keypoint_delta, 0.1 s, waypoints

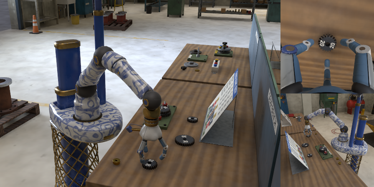R 49 735 1147, -1 100 0, 64 1 77, 79, tips 0 -48 146, 41 24 147, -41 24 146. Base. Camera 1648, 0 37 93, 100 -1 0

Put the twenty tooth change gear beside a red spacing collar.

R500500501503500502497500495t500499500i500500500m500500500 B500500500
